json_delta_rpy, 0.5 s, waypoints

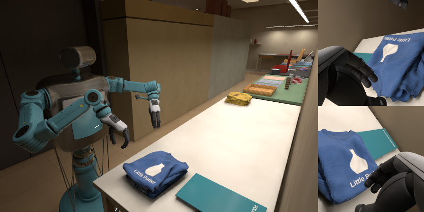R 570 -94 994, -8 -2 -100, 94 32 -8, 34, tips 15 23 124, 21 71 126, 4 71 126. L 556 159 980, 10 -11 -99, -82 55 -15, 30, tips 15 -25 125, 21 -69 126, 4 -70 125. Base. Camera 1148 -517 1413, -60 73 -34, 77 63 -1

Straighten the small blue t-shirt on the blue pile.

{"right": {"position": {"x": 17.1, "y": 57.6, "z": -32.0}, "rotation": {"roll": 0.9, "pitch": -2.5, "yaw": -1.9}, "thumb": {"thumb_x": 0.1, "thumb_y": -0.2, "thumb_z": 0.0}, "index": {"index_x": 0.0, "index_y": 0.1, "index_z": 0.0}, "middle": {"middle_x": 0.0, "middle_y": 0.1, "middle_z": 0.0}}, "left": {"position": {"x": -1.5, "y": 20.4, "z": -56.6}, "rotation": {"roll": -12.6, "pitch": -19.6, "yaw": -19.9}, "grip": 0.30, "thumb": {"thumb_x": 0.2, "thumb_y": 0.1, "thumb_z": 0.0}, "index": {"index_x": 0.0, "index_y": -0.1, "index_z": 0.0}, "middle": {"middle_x": 0.0, "middle_y": 0.5, "middle_z": 0.7}}, "base": {"forward": 0.0, "left": 0.1, "turn_left": 0.0}}
